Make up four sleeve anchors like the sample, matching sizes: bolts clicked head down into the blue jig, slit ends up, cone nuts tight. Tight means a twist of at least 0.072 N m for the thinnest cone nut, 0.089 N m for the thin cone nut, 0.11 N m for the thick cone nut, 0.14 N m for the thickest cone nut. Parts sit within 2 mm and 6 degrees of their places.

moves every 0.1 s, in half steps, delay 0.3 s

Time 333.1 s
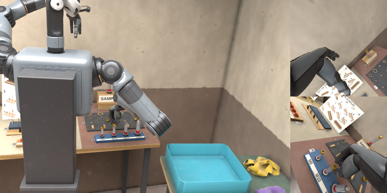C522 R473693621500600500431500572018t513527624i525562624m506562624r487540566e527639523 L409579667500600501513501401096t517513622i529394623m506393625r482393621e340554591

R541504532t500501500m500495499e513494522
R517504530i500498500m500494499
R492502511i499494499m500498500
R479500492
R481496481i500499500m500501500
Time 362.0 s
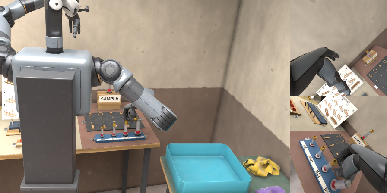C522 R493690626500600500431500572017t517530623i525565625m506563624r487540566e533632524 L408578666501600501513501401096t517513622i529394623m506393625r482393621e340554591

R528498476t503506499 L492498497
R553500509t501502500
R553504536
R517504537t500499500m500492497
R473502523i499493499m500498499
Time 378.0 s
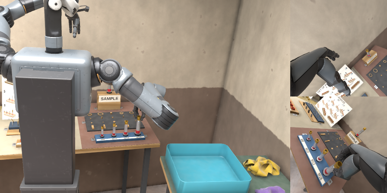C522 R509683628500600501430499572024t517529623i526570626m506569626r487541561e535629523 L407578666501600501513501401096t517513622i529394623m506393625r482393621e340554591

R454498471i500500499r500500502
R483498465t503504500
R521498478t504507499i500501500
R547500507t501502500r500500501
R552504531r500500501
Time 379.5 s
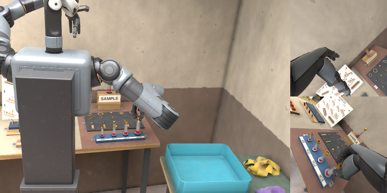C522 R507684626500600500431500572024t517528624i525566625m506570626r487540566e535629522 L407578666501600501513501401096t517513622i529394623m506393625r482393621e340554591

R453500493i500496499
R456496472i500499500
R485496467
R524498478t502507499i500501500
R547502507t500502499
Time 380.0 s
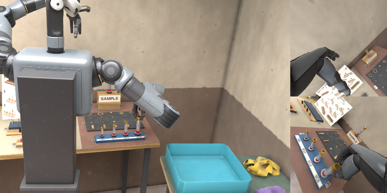C522 R506684629500600500431500572027t514522624i525565624m506566625r487540566e535630526 L409578666500600501512501401096t517513622i529394623m506393625r482393621e340554591

R550504530m500497499
R517504530t500499500m500494498
R477502518i499494499m500499499
R453498493i500496499
R456496472i500499500m500501500r500500501
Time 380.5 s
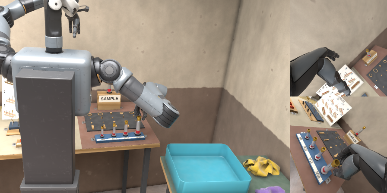C522 R511684630500600500430500572024t517528623i526571625m506566625r487540566e536628525 L407578666501600501513501401096t517513622i529394623m506393625r482393621e340554591

R485498467
R523498479t502507499
R547502507t500502499
R550504530t500501500m500497500
R517504530t500499500m500494499
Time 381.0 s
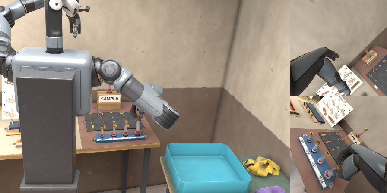C522 R505684626500600500431500572023t517526624i525566624m506567624r487540567e535629523 L408578666501600501512501401096t517513622i529394623m506393625r482393621e340554591

R477502518m500498500
R453498493i500496499
R456496472i500499500m500501500
R485498467t502505500
R524498478t502507499i500501500
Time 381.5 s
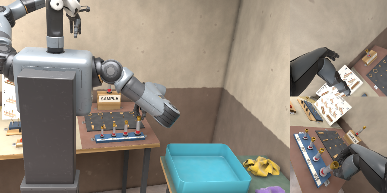C522 R508684631500600500431500572024t516525624i525566625m506565625r487540567e536629527 L408579667500600501513501401096t517513622i529394623m506393625r482393621e340554591

R547502507t501502500
R550504530
R519504531t500499500m500494498
R477502518i499493499
R453498493m500499500
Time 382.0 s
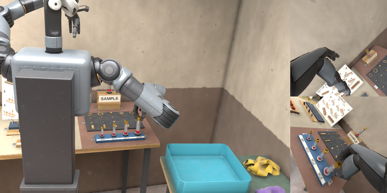C522 R509684628500600500430500572025t517528623i526570625m506569625r487540567e536628523 L407578666501600501513501401096t517513622i529394623m506393625r482393621e340554591

R456496472i500499500
R485498467t502505500
R523498479t502506499
R547502507t501502500
R552504531m500497499
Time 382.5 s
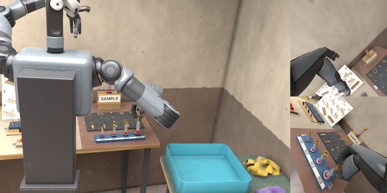C522 R504684627500600500431500572025t516524624i525565624m506566624r487540567e535629525 L408578666500600501512501401096t517513622i529394623m506393625r482393621e340554591

R519504531i500499500m500494498
R477502518i499494499m500499500
R452498491i500496499
R454496471i500499500
R485498467
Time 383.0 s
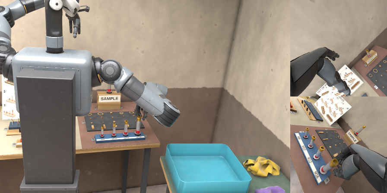C522 R510685631500600500431500572022t517528624i525567625m506566624r487540567e536628527 L408579667501600501513501401096t517513622i529394623m506393625r482393621e340554591

R525498479t502506499
R547502507t500502500
R551504528
R527504525m500494498
R496502509t500499500m500498499
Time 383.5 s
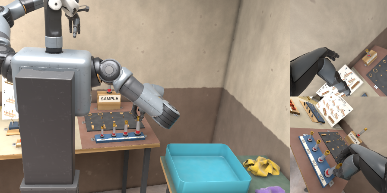C522 R507684626500600500431500572024t517528624i525566625m506571626r487540567e536628522 L407578666501600501513501401096t517513622i529394623m506393625r482393621e340554591

R480500493i499494499
R479498485i500495499
R485498487
Ri500495499
Ri500497499m500501500
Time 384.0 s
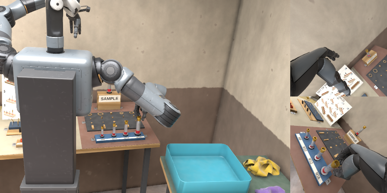C522 R509685629500600500431500572023t517527624i525568625m506565624r487540567e536628526 L408579666500600501513501401096t517513622i529394623m506393625r482393621e340554591

hold
R501500498
Ri500498499
R503500500
R508500509i500498499
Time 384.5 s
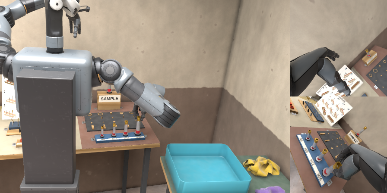C522 R508685628500600500431500572022t517527624i525565624m506566624r487540567e536628524 L408578666501600501513501401096t517513622i529394623m506393625r482393621e340554591

R515500516i500498500
R505500516i500498500
R487500510
R469500492i500499500
R460500473i500502500
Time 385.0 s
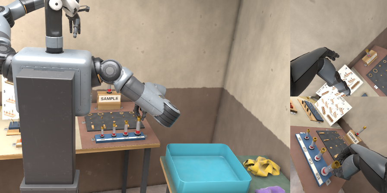C522 R510684630500600500431500572023t517527624i525566624m506567624r487540567e536628526 L408578666501600501513501401096t517513622i529394623m506393625r482393621e340554591

R487500468t502505499
R524498478t502507499
R545500506t501502499
R550502530m500496499
R517502530t500499500m500494499
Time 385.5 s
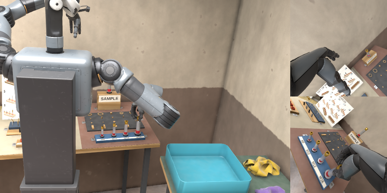C522 R506685626500600500431500572023t517527624i525566624m506567624r487540567e536628523 L408578666501600501512501401096t517513622i529394623m506393625r482393621e340554591

R477502518i499493500
R453500493i500495500
R456498472i500499500m500501500
R484498468t502504500m500501500
R523498479t502506500
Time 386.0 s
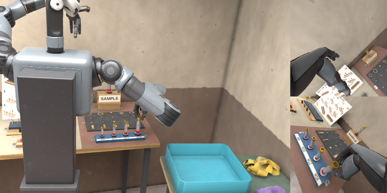C522 R508685631500600500431500572024t516525623i525566625m506566625r487540567e536628527 L408579667500600501513501401096t517513622i529394623m506393625r482393621e340554591

R548500506t500502500
R550504530m500497499
R519504531m500493499
R477502518i499493499m500498500
R453498493i500495499
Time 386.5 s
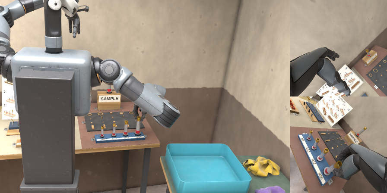C522 R510684627500600500430500572026t517528624i526571625m506569625r487540567e536627523 L407578666501600501513501401096t517513622i529394623m506393625r482393621e340554591

R454498471i500499500
R485498467
R523498479t503506499i500501500
R547500507t501502500
R550504530
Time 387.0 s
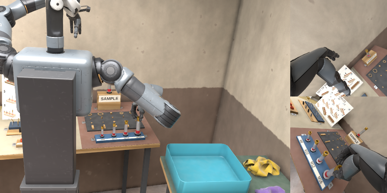C522 R504685627500600500431500572024t515525624i525565625m506566625r487540567e536628525 L408578666500600501512501401096t517513622i529394623m506393625r482393621e340554591

R519504531m500494498
R477502518t500499500m500498499
R453498493i500496500
R454498471i500499500m500501500
R485498467t503505499
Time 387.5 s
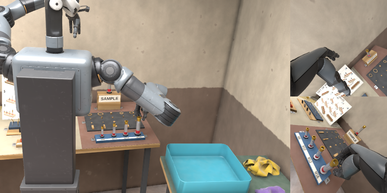C522 R510685631500600500431500572022t517528624i525567625m506566625r487540567e537627527 L408579667501600501513501401096t517513622i529394623m506393625r482393621e340554591

R524498478t503507499
R547502507t501502500
R550504530m500496499
R519502531t499499500i500499500
R479502519i499494499
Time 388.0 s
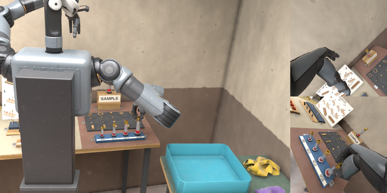C522 R507684626500600500431500572024t517528623i525566625m506571626r487540567e536627522 L407578666501600501513501401096t517513622i529394623m506393625r482393621e340554591

R453500493i500496499
R454498471i500499500
R485498467t503505500
R524498478t503507499
R547500507t501502500
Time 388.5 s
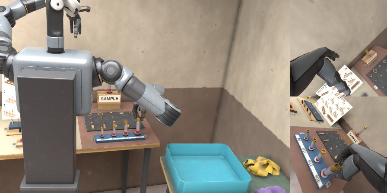C522 R506685629500600500431501572027t514522624i525566624m506566624r487540567e537628527 L409579666500600501512501401096t517513622i529394623m506393625r482393621e340554591

R550504530
R519504531
R479502519
R453498493i500496499
R454498471i500499499
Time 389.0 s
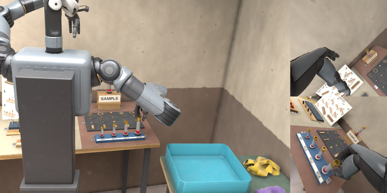C522 R511685630500600500430500572024t517528624i526571626m506566625r487540567e537627525 L407578666501600501513501401096t517513622i529394623m506393625r482393621e340554591

R485498467
R524498478t502506499i500501500
R547502507t501502499
R552504531
R519502531t500499500
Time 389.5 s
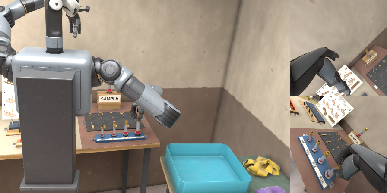C522 R505685626500600500431500572023t517527624i525565624m506567625r487540567e536627523 L408578666501600501512501401096t517513622i529394623m506393625r482393621e340554591

R477502518i499493499
R453500493
R456496472i500499500
R485498467t502505500
R524498478t502506499i500501500
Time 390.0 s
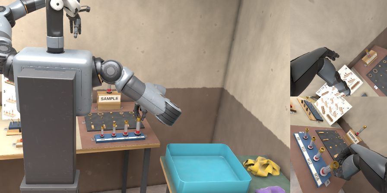C522 R508685631500600500431500572024t516525624i525566625m506566624r487540567e537627527 L409579667500600501513501401096t517513622i529394623m506393625r482393621e340554591

R547502507t501502500
R550504530m500497499
R519502531t500499500m500494498
R479502519i499493499m500498500
R453500493m500499500
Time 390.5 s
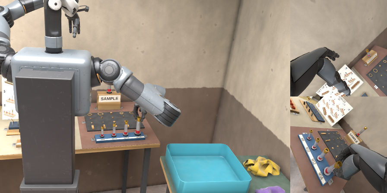C522 R509685628500600500430500572025t517528623i526570625m506569625r487540567e537626523 L407578666501600501513501401096t517513622i529394623m506393625r482393621e340554591

R454496471i500499500m500501500
R485498467t502505500
R524498478t502506499i500501500
R547500507t501502500
R552504531
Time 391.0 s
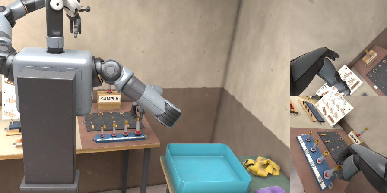C522 R505686628500600500431500572026t515523624i525565624m506565624r487540567e537627525 L409578666500600501512501401096t517513622i529394623m506393625r482393621e340554591

R519502531t500499500m500493499
R479502519i499493499m500498500e503500520
R453500493i500495499
R454496471i500499500
R485496467t502505500
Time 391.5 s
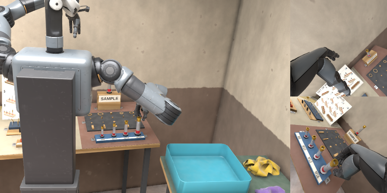C522 R510686631500600500431500572023t517528623i525568625m506566624r487540567e537626527 L408579667501600501513501401096t517513622i529394623m506393625r482393621e340554591

R525498479t502506499
R547502507t500502500
R552504531
R528502526m500493498
R496502509m500498499
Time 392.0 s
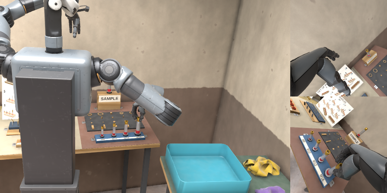C522 R507685626500600500431500572024t517528623i525566625m506571626r487540567e537625523 L407578666501600501513501401096t517513622i529394623m506393625r482393621e340554591

R479500492i499494499
R477498483m500501500
R486498485
Ri500496499
hold
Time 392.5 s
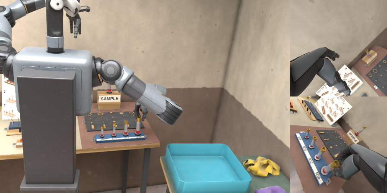C522 R509685629500600500431500572022t517528624i525567625m506565624r487540567e538625526 L408579666500600501513501401096t517513622i529394623m506393625r482393621e340554591

R502502501m500499500
hold
Ri500499499
Rt500503500i500499500m500498500
Rt500505500i500501500m500500501
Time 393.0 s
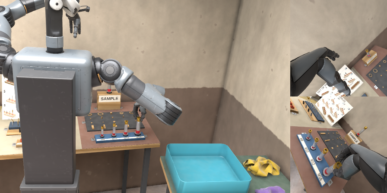C522 R508685628500600500431500572021t517528624i525565624m506566624r487540567e538625525 L408578666501600501513501401096t517513622i529394623m506393625r482393621e340554591

Rt500505500i500502501m500501500
Rt501505499i500498500m500497499
Rt502515495i499491498m500491496r500500498
Rt503525490i499485495m500485494r500500497
Rt503528488i499484494m500485493
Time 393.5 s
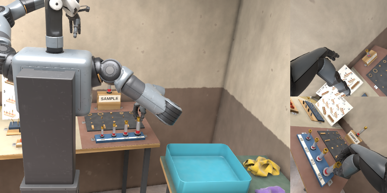C522 R508685628500600500431500572020t517531624i525567625m506567625r487540567e538625525 L408578666501600501513501401096t517513622i529394623m506393625r482393621e340554591

R502498501t503528488i499484495m500485494r500500497
Rr500500497
Rr500500497
Rr500500497
hold
R500498500500502500500i499484494r500501497
R500498500500516500500
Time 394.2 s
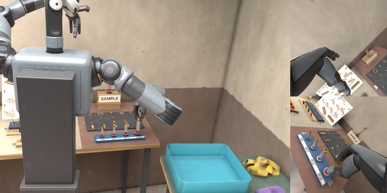C522 R508685628500600500431500572015t517533623i525564625m506565624r487540562e538625525 L408578666501600501513501401096t517513622i529394623m506393625r482393621e340554591

R499498502500530500500
R500498500501536498500r500501498
R502498501501538498500
R502498501500538500500
R502498501500538500500
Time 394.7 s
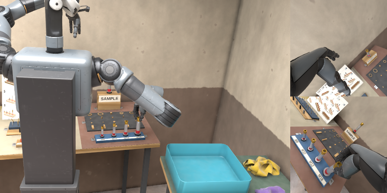C522 R508685628500600500442500581015t516533623i525564624m506565624r487541558e537626522 L408578666501600501513501401096t517513622i529394623m506393625r482393621e340554591

R502498501500538500500
R502498501501536498500
R502498501501522498500t509528488i499486495m500485493r500501500
hold
hold
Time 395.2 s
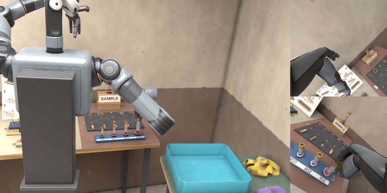C522 R507685628500600500470500595014t513533623i525563624m506565624r487542556e530633517 L408578666501600501513501401096t517513622i529394623m506393625r482393621e340554591

Rt508522492i499489496m500488495
Rt502508498i500496499m500496499
Rt499500500i500501500m500501500
Rt500499500i500501500m500501500
Rt500499500i500502500m500502500
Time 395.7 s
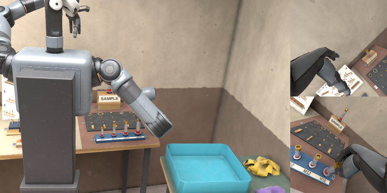C522 R507685628500600500479500598015t513533623i525563624m506565624r486543556e528636516 L408578666501600501513501401096t517513622i529394623m506393625r482393621e340554591

Rt500498500i500502500m500502500
Rt500497500i500503500m500504500
Ri500503500m500502500
hold
Rt501497500i500501500r500499503
Rt503497500i500499500r500498506
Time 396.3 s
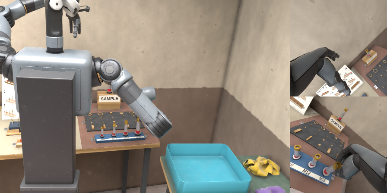C522 R508685628500600500479500598023t512528623i525568624m506569625r486543556e528636516 L408578666501600501513501401096t517513622i529394623m506393625r482393621e340554591

R500500500t503498500r500497507
Rt503499500r500499506
Rr500500504
Rr500500503
Ri500501500
hold
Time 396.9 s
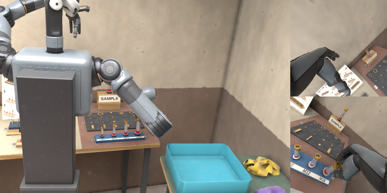C522 R508685628500600500479500598027t515525623i525568624m506569625r487540563e528636516 L408578666501600501513501401096t517513622i529394623m506393625r482393621e340554591

R500498500t501497500i500504500m500503500
R500488500t501491500i501509500m500509500
R500476500t500488500i501512500m500512500
R498460503
R496446509
R493438527t500498500
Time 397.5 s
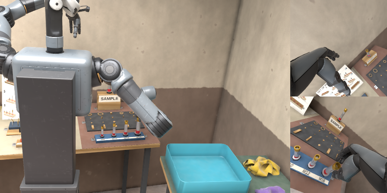C522 R508684628500600500479500598038t517520623i526575624m506575625r487540566e528635516 L408578666501600501513501401096t517513622i529394623m506393625r482393621e340554591

R488438543
R482444559
R479454569
R480464567
R484474555
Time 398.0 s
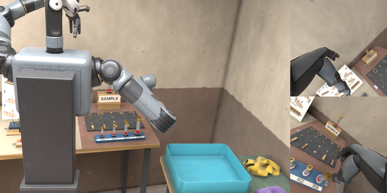C522 R506668635500600500479500598053t516512623i527581624m506581625r487540566e532633523 L408578666501600501513501401096t517513622i529394623m506393625r482393621e340554591

R490486530
hold
hold
hold
hold
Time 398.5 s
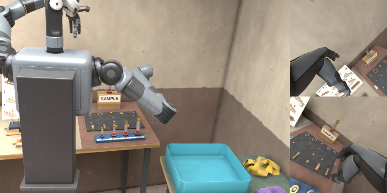C522 R502661648500600499479501598053t516512623i527581624m506581625r487540566e534633541 L408579666501600501513501401096t517513622i529394623m506393625r482393621e340554591

hold
hold
hold
hold
hold
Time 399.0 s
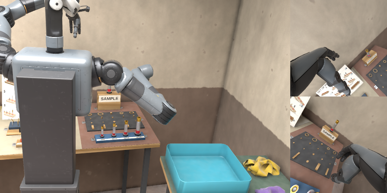C522 R502661648500600500479500598053t516512623i527581624m506581625r487540566e534633541 L408578666501600501513501401096t517513622i529394623m506393625r482393621e340554591

hold
hold
hold
hold
hold
hold
